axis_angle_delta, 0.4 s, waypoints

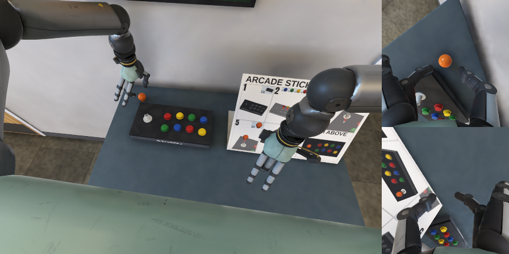R 357 -200 924, 0 1 -100, -94 35 0, 37, tips 0 -28 145, 23 98 133, 0 26 146, -23 98 133. L 624 307 871, -1 -1 -100, 84 -54 0, 48, tips 0 34 145, 23 -102 129, 0 -32 146, -23 -101 130. Base. Head 8 60. Camera 122 9 1475, 49 7 -87, 14 -99 0

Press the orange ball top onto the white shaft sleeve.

right position: 0.0 0.0 0.0; gripper: 3.7; thumb: 0.0 0.1 0.0; index: 0.0 0.3 -0.3; middle: 0.0 0.0 0.0; ring: 0.0 0.4 -0.4
left position: 0.0 0.1 -0.6; rotation: 0.22 -0.85 0.48 0.2; gripper: 4.8; thumb: 0.0 0.0 0.0; index: 0.0 0.0 0.1; middle: 0.0 0.1 0.0; ring: 0.0 -0.1 -0.1
base: 0.0 0.0 0.0
head: -0.1 -0.1
